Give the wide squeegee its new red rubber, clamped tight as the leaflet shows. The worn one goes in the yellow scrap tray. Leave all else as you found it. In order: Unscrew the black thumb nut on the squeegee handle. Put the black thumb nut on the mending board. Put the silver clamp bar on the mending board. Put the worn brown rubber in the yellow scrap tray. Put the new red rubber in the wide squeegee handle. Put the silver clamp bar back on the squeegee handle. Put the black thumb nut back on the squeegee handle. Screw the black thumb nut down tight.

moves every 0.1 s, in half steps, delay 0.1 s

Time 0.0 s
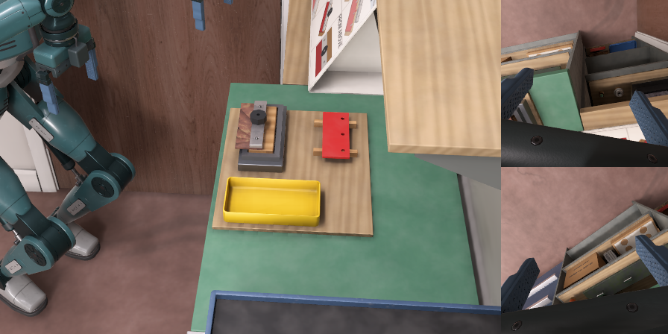C544 R410724536501600500548500588110e350683492 L476724606500600500548500588110e447681674

hold
B502499500
B506495501
B513490502
B520485503
B525480504
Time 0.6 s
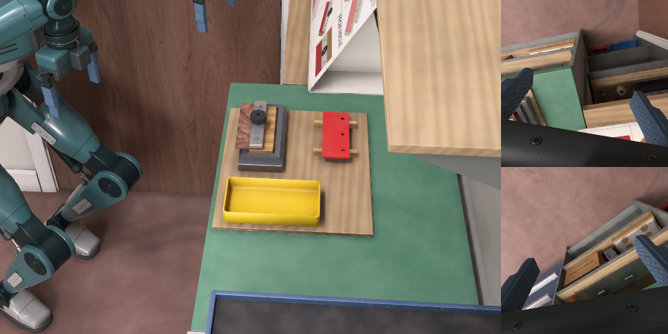C544 R412724532501600500547500588110e352683489 L478724602500600500547500588110e448681671

B530476505
B535473505
B539470506
B542467506
B544465507
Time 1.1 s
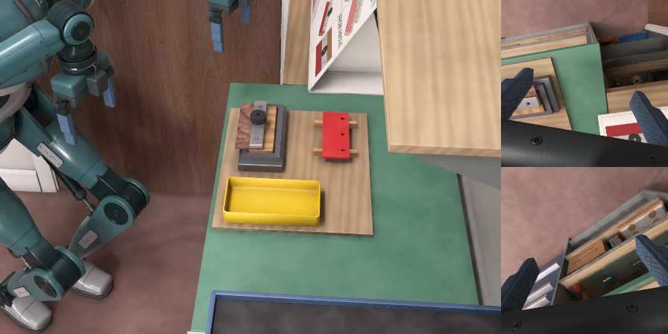C544 R423724512501600500546500589110e363683469 L488724583500600500545500589110e456681653

B546464507
B547464507
B546465507
B545465507
B543466506
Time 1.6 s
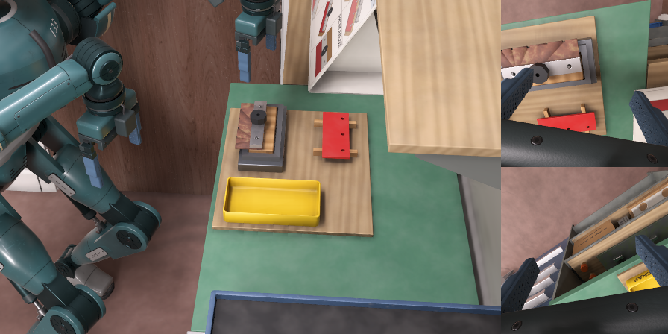C544 R439724485500600500543500590110e380683440 L501724558500600500543500590110e468681627

B540469506
B536472506
B531476505
B526480504
B521484503
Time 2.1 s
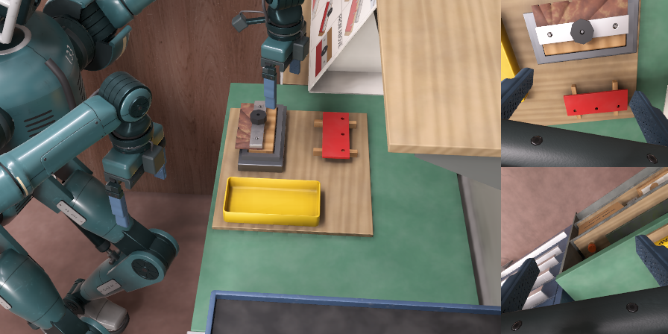C544 R452724463500600500541500591110e395683417 L513724538500600500541500591110e478681605

B515488502
B508493501
hold
hold
hold
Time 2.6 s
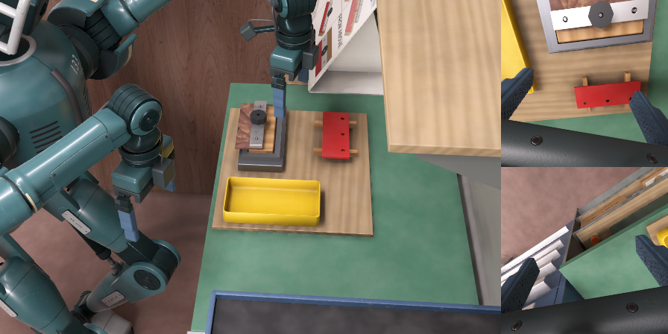C544 R455724458501600500541500591110e399683409 L516724532500600500541500591110e482681598

hold
hold
L484504511500510500460
L463510521500524500460
L447520532500536500460
L440532537500542500460
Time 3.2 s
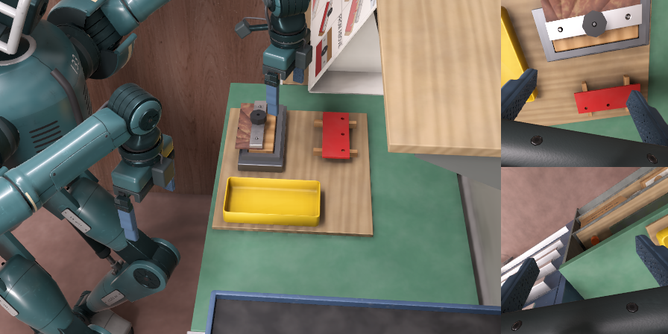C544 R455724458501600500541500591110e399683409 L511726535501600500552499586093e480683605

L452536529498534502461
L472534515498520502500
L489522506500510502500
hold
hold
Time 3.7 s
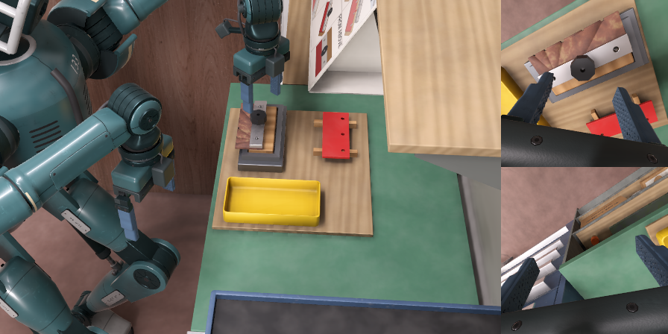C544 R455724458501600500541500591110e399683409 L502733540500600500569500572064e479687611

L500500500
hold
hold
L498508500500510500492
L496516501500522500500e499502504
L492524501500536500500e499506506
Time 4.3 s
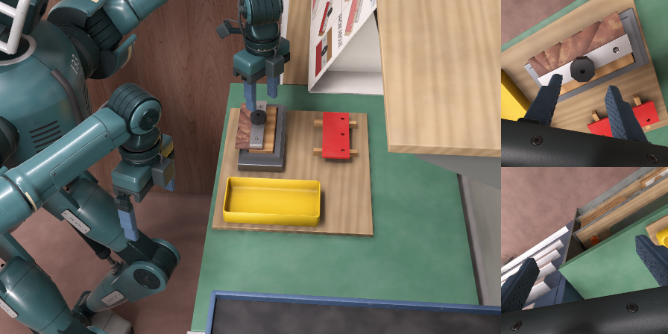C544 R455724458501600500541500591110e399683409 L501734540500600500571500570048e479687611

L490530502500544500500e501514508
L494540501500530500500e505518505
L498544500e505516505
L500532500
L500518500500500500460
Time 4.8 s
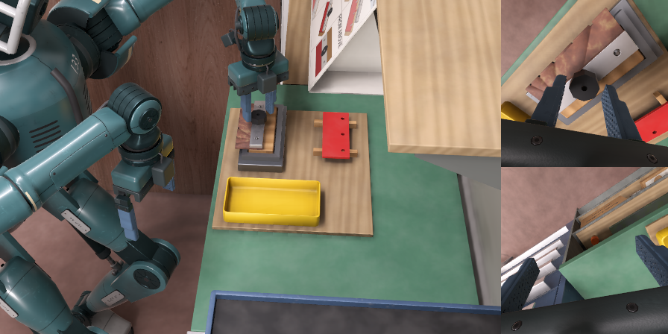C544 R455724458501600500541500591110e399682409 L500743541500600500587500549042e480691613

L500506500500500500460
L500502500500500500460
hold
hold
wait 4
L500500500500450500500
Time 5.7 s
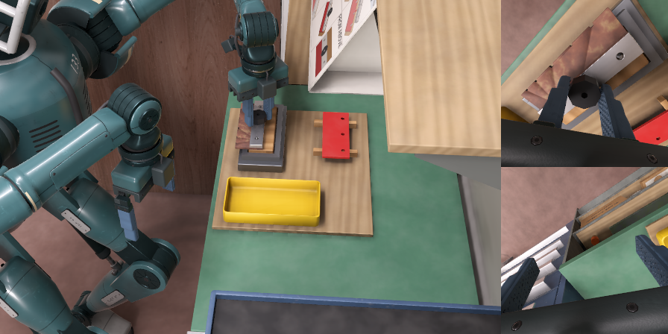C544 R455724458501600500541500591110e399682409 L500746541500600500587500549033e480692613

L500500500500400500500
L500500500500384500500e494486499
L500500500500384500500
L500500500500384500500
L500500502502384500500e495484497
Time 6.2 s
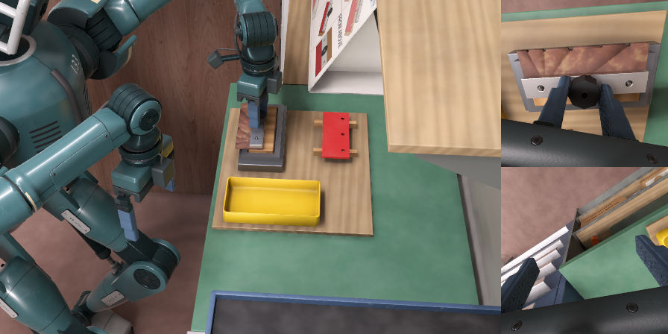C544 R455724458501600500541500591110e399683409 L500746541500600500525500597033e479689613

L500500502502384502500
L500500502502382502500
L500500500502382500500e495482497
L500500500502382500500
L500500502502382500500e493482495
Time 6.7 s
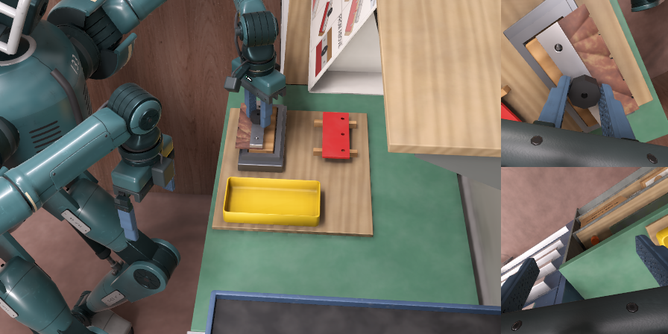C544 R455724458501600500541500591110e399683409 L500745541500600500426500567033e478686612

L500500502500384502500
L500500502500382502500e493482495
L500500500500384500500
L500500500500382500500e500498500
L500500500500384500500
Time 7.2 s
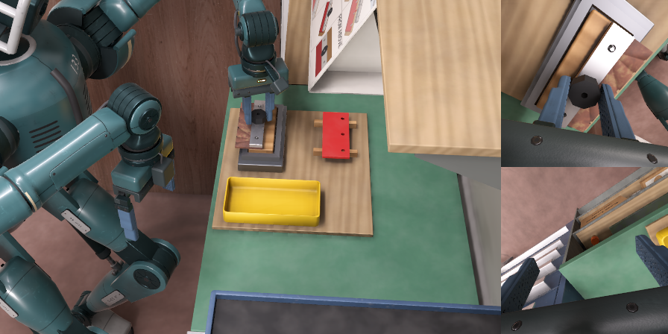C544 R455724458501600500541500591110e399683409 L500745541500600500407500463033e476681611

L500500500500384502500
L500500500500382502500e500504502
L500500500500382500500
L500500500500382500500e500504502
L500500500500384500500
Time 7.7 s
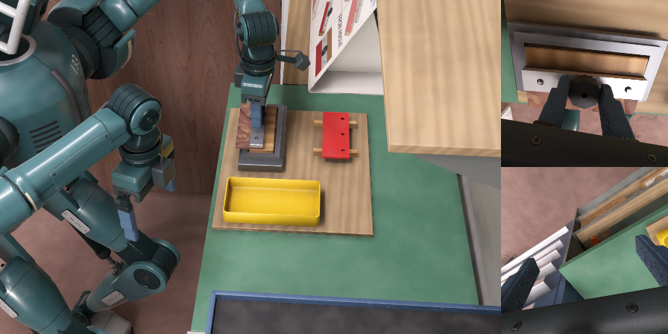C544 R455724458501600500541500591110e399683409 L500745541500600501502501400033e476681611

L500500500498384500500
L500500500498382500500e501504504
L500500500500382500500
L500500500500382500500
L500500500500392500500
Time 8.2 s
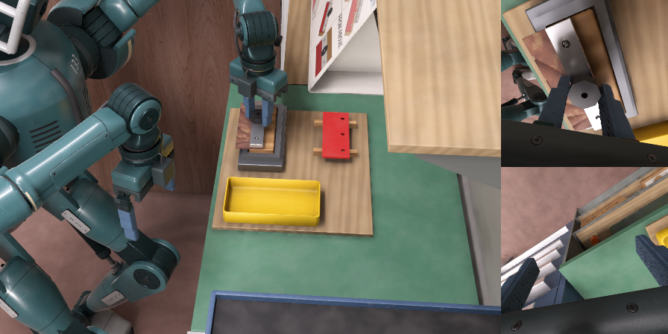C544 R455724458501600500541500591110e399683409 L500745541500600500585500447033e476681611

L500500500500432500500
hold
hold
hold
L500500500498506500510
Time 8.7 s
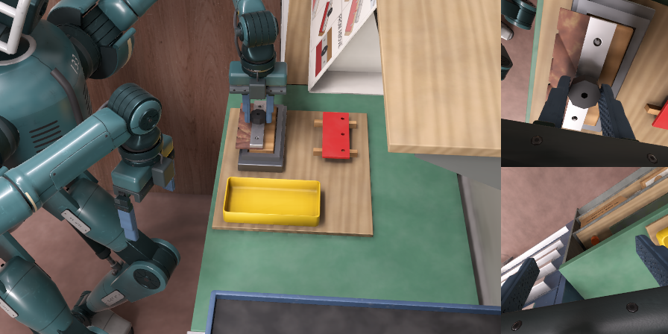C544 R455724458501600500541500591110e399683409 L500745541500600500600500496033e476679611

L500500500498518500509
L500500500500556500500
L500500500500594500500
L500500500500612500500
L500500500500614500500e505514505
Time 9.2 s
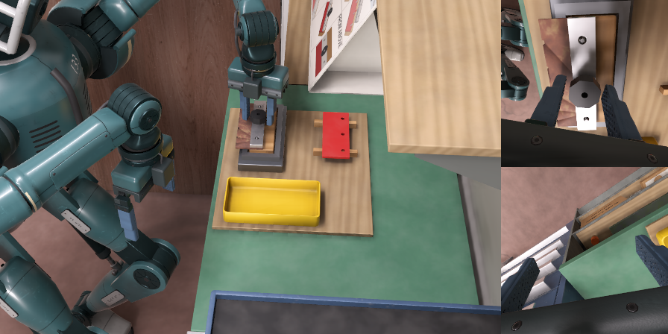C544 R455724458501600500541500591110e399683409 L500745541500600500590500457042e477682611

L500500500500614500500
L500500500498614498500
L500502500498614500500e505512503
L500500500500616500500
L500500500500614500500
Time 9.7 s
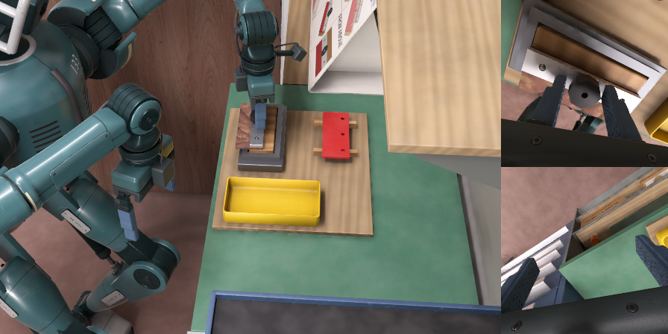C544 R455724458501600500541500591110e399683409 L500745541500600500505500400042e478686612

L500500500500614500500
L500500500498614498500e502510502
L500500500498616500500
L500500500500614500500
L500502500500614500500e502508502
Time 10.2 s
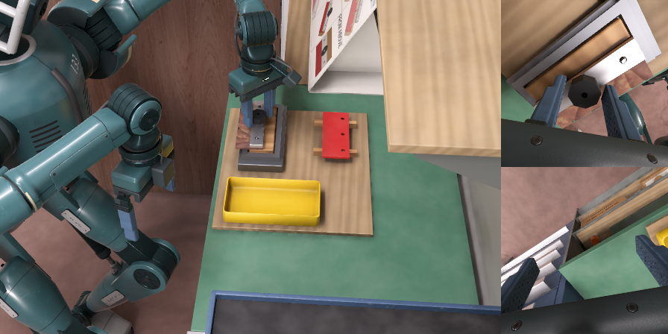C544 R455724458501600500541500591110e399683409 L500745541500600500414500449042e479690613

L500500500498616500500
L500500500498614500500
L500500500500614498500
L500500500500616498500e502506500
L500500500500616500500
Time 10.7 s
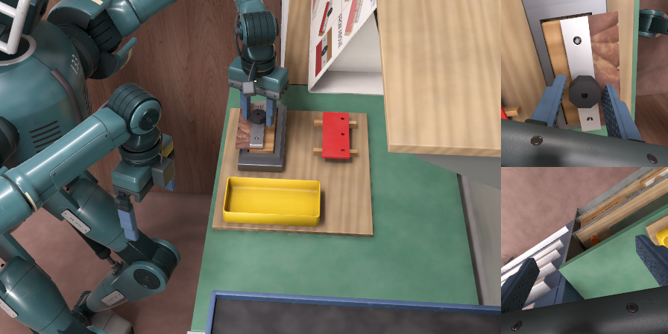C544 R455724458501600500541500591110e399683409 L500745541500600500414500552042e480693613

L500500500500614500500
L500500500500614500500e502506500
L500500500500608500460
L500500500500574500460
L500502500500524500464
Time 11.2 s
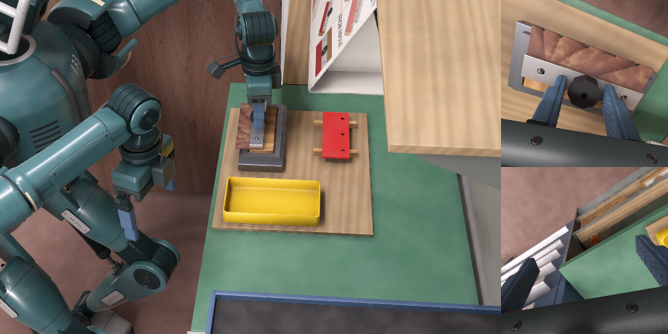C544 R455724458501600500541500591110e399683409 L500745541501600500504500600036e481695613

L500500500500460500500
L500500500500408502500
L500500500500384502500e498490498
L500500500500382500500
L500502500500382500500e496486499
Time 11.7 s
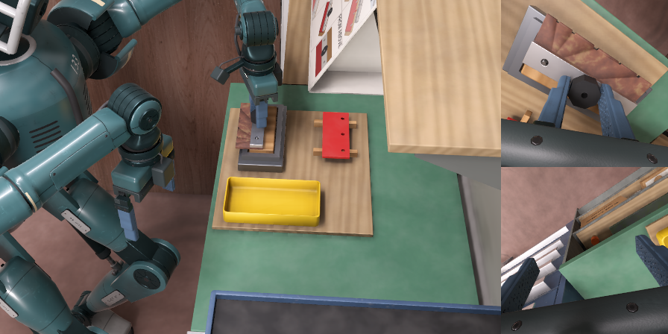C544 R455724458501600500541500591110e399683409 L500745541500600500461500592033e481694613

L500500500500380500500
L500500500500380502500
L500500500500380502500e496488499
L500500500500382500500
L500500500500382500500
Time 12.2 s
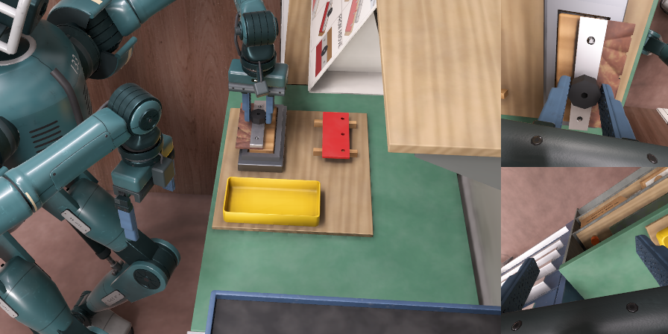C544 R455724458500600500541500591110e399683409 L500745541500600500400500505033e480691613

L500500500500380502500e496486499
L500500500500380502500
L500502500500380500500
L500502500500382500500
L500500500500380502500e494484499
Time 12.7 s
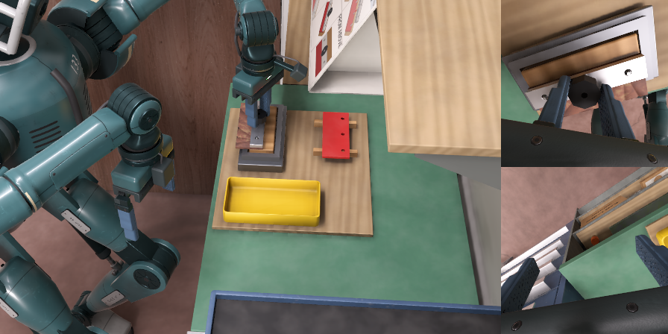C544 R455724458501600500541500591110e399683409 L500745541500600500451501413033e479688612

L500500500500380502500
L500500500500380500500
L500500500500382500500e494484499
L500500500500382500500
L500500500500380500500
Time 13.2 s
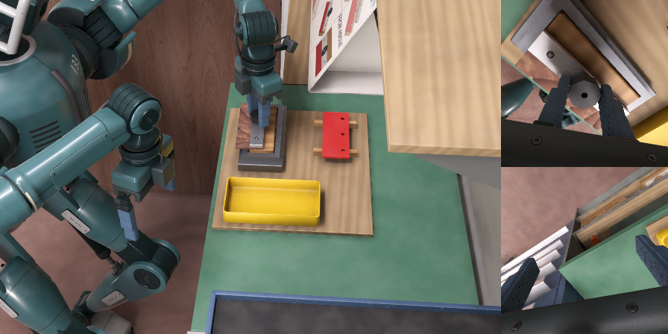C544 R455724458501600500541500591110e399683409 L500745541500600500558500418033e477684612

L500500500500380500500e491480497
L500500500500390500500
L500500500500432500500
hold
L500500500500496500500
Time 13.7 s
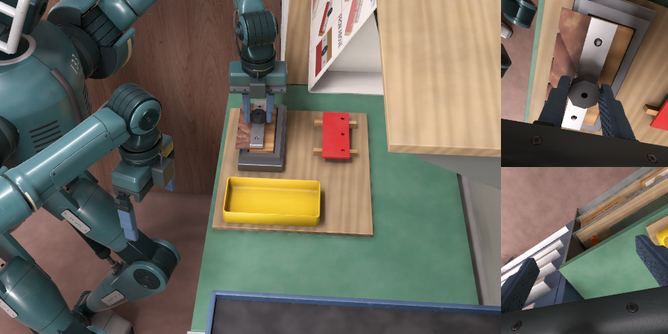C544 R455724458501600500541500591110e399683409 L500745541500600500600500501033e476680611

hold
hold
L500500500500506500510
L500500500498520500509
L500500500498558500500
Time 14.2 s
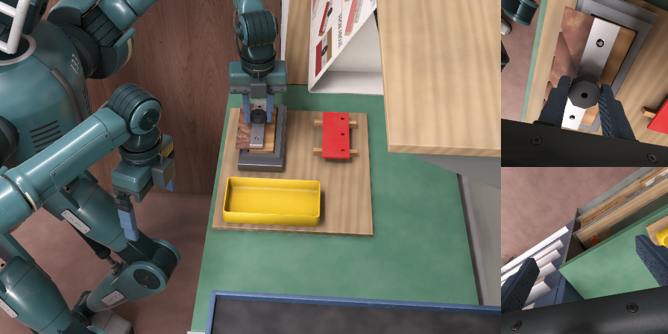C544 R455724458501600500541500591110e399683409 L500745541500600500600500502035e476680611

L500502500500594500500e504512501
L500500500500612500500
L500500500500616500500
L500500500500616500500
L500500500500616500500e505510503
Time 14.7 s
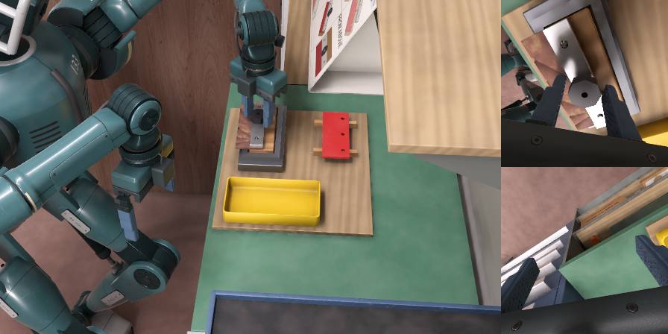C544 R455724458501600500541500591110e399683409 L500745541500600500568500427042e477684612

L500500500498616498500
L500500500498616498500
L500500500500618500500e504512501
L500500500500616500500
L500500500500616500500
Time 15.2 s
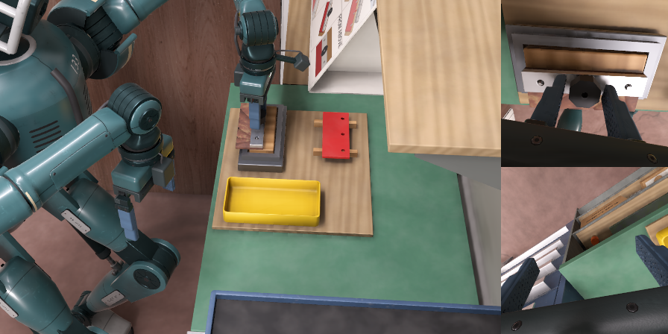C544 R455724458501600500541500591110e399683409 L500745541500600500466500406042e479687612

L500500500500618500500e504510501
L500500500498616500500
L500500500498616500500
L500500500500618498500e502510502
L500500500500616498500
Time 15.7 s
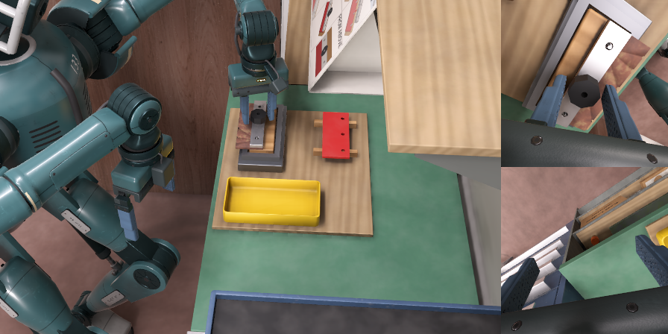C544 R455724458501600500541500591110e399683409 L500745541500600500401500488042e480691613

L500500500500618500500
L500502500500616500500e504508499
L500500500498616500500
L500500500500616500500
L502500500500616500500e502506500
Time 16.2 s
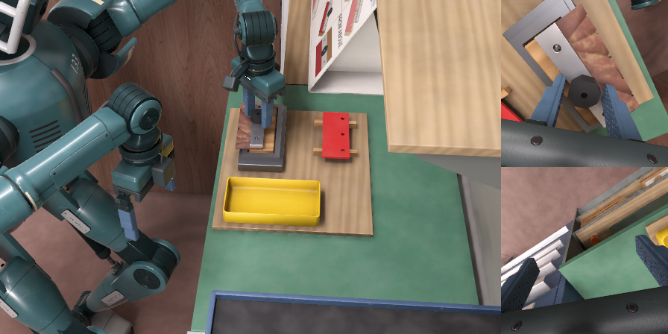C544 R455724458501600500541500591110e399682409 L500745541500600500444500583042e481694613

L500500498500610500460
L500500498500574500460
L500502500500526500460
L500500500500462500500
L498500500500408500500
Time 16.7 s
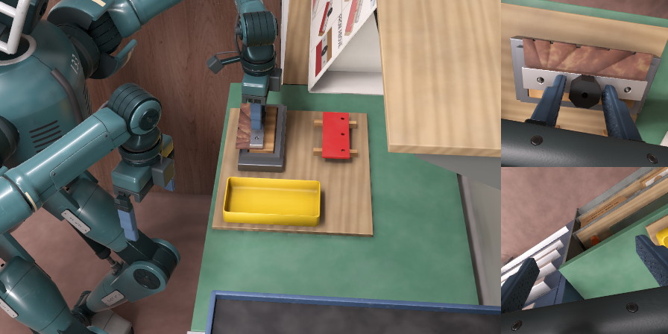C544 R455724458501600500541500591110e399683409 L500745541500600500516500599042e481696613

L500500500500386500500e496486499
L500500500500380500465
L500498500500380500500
L500498500500380502500e496488501
L500498500500382502500
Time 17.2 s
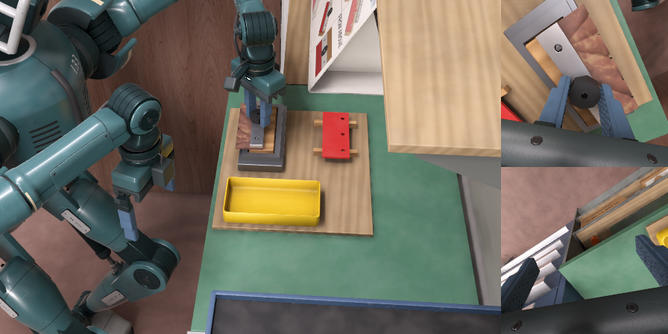C544 R455724458501600500541500591110e399683409 L500745541500600500425500566032e481693613

L500500500502380500500
L500500500502382500500e496486499
L500500502500382500500
L500500502500382500500
L500500500500380502500e496486499
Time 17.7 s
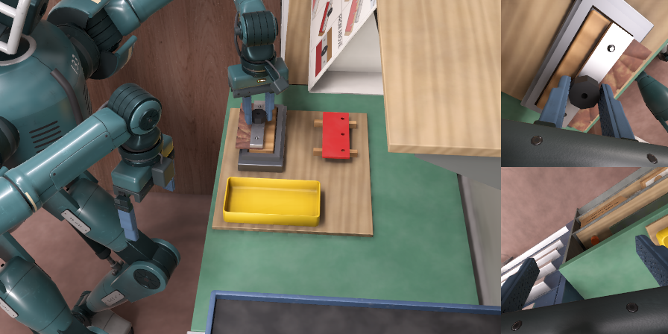C544 R455724458501600500541500591110e399683409 L500745541500600500407500462032e479690613

L500500500500380502500
L500500500500382500500
L500500500500382500500e494486499
L500500500500382502500
L500500500500380502500
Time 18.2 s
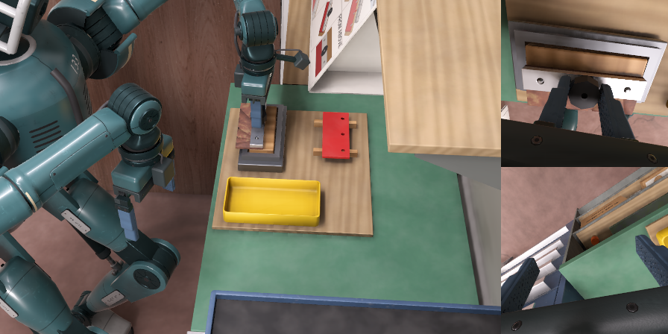C544 R455724458501600500541500591110e399683409 L500745541500600500494500400032e478686612

L498500500500380500500e493482497
L500500500500382500500
L500498500498382500500
L500498500498380500500e491482497
L500500500500390500500
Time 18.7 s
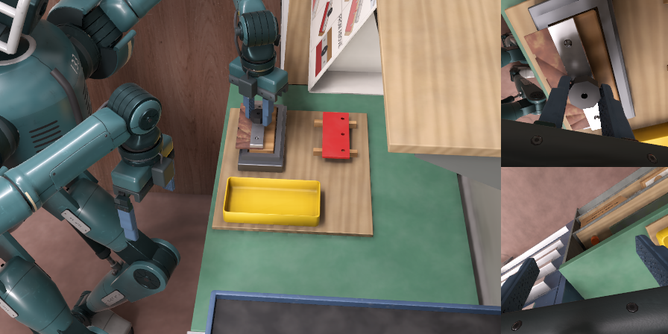C544 R455724458501600500541500591110e399683409 L500745541500600500587500451032e477682611

L500500500500432500500
L500500500500474500500
hold
hold
L500498500498506500510
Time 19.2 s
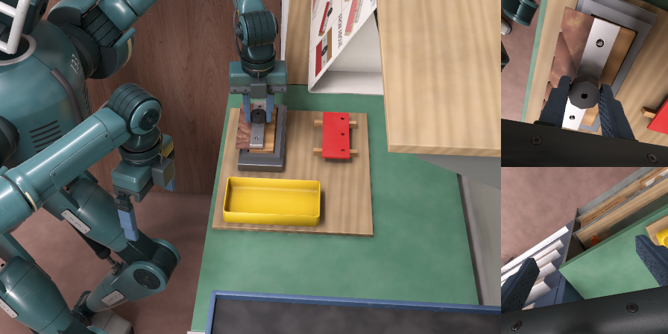C544 R455724458501600500541500591110e399683409 L500745541500600500600500503032e476680611

L500498500498520500500
L500500500500558500500
L500502500500596500500
L500500500500614500500e506514501
L500500500500616500500
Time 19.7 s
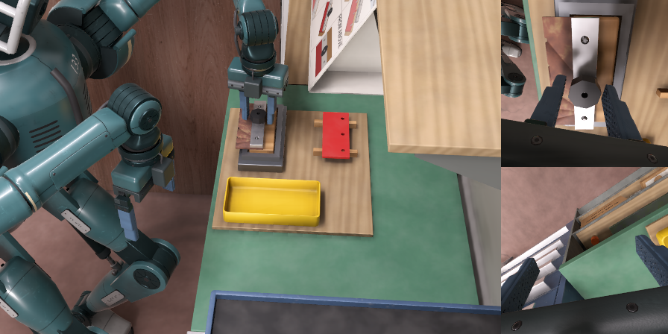C544 R455724458501600500541500591110e399683409 L500745541500600500592500462042e477682612

L500500500500616500500
L500500500498614500500e505514503
L500500500498616500500
L500500500500618498500
L500500500500618498500e504512501
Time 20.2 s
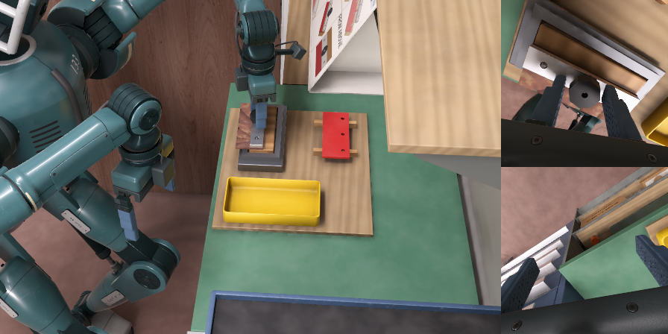C544 R455724458501600500541500591110e399683409 L500745541499600500509500400042e478686612

L500500500500618500500
L500500500500616500500
L500500500498616500500e504510499
L500500500498616500500
L500500500500616500500
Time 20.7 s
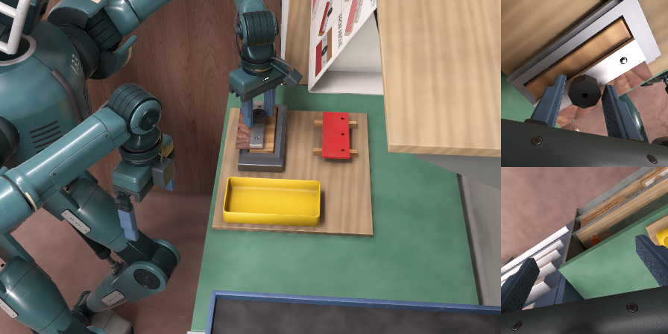C544 R455724458501600500541500591110e399683409 L500745541500600500415500447042e479690613

L500502500500616500500e504510499
L500500500498616500500
L500500500498616500500
L500500500500618500500e502508502
L500500500500614498500
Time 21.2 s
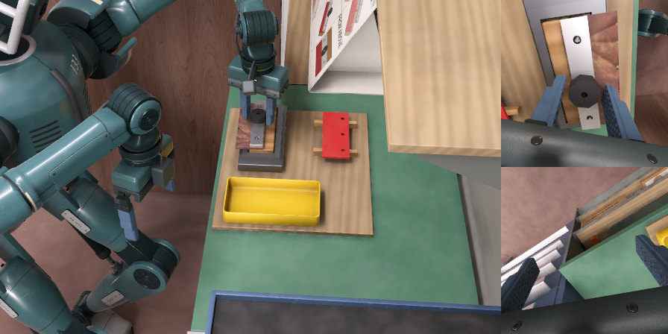C544 R455724458501600500541500591110e399683409 L500745541500600500414500552042e480693613

L500500498500616500500
L500502500500616500500e504508497
L500500500498608500460
L500498500498574500460
L500500500500526500461
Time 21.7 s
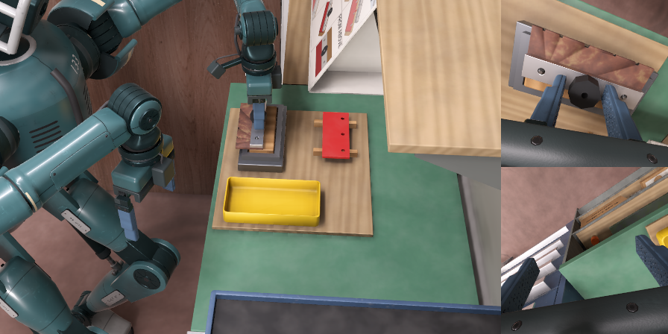C544 R455724458501600500541500591110e399683409 L500745541500600500504500600039e481695613

L500500500502462500500
L500500500502408500500e498488498
L500500500500384500500
L500500500500380500500
L500500500502380502500e498488498
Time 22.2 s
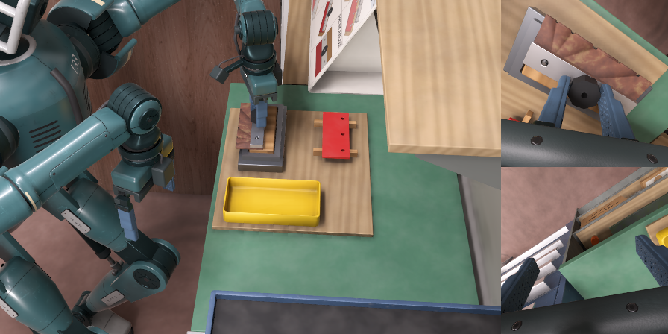C544 R455724458501600500541500591110e399683409 L500745541500600500462500593033e481694613

L500500500502380502500
L500500500502380500500
L500500500502382500500e496486499
L500500500500382502500
L500500500500382502500
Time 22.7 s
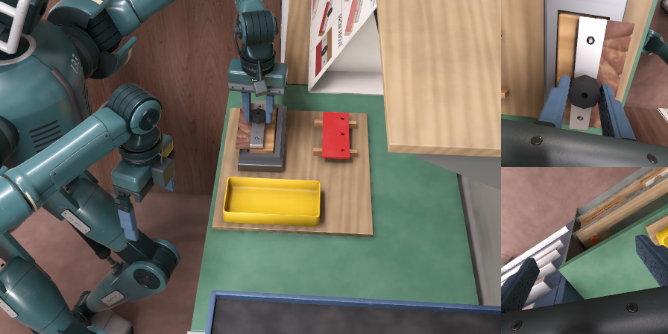C544 R455724458501600500541500591110e399683409 L500745541501600500400501506033e480691613

L500500500500382502500e495484497
L500500500500382500500
L498500500500380500500
L498500500500380502500
L500500500500380502500e494484499
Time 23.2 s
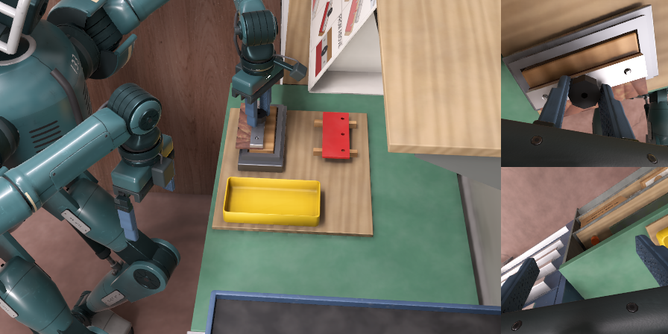C544 R455724458501600500541500591110e399683409 L500745541501600500451501413033e479688612

L500500500500382500500
L500500500498380500500
L500500500498382500500e494484499
L500500500500382502500
L500500500500380500500
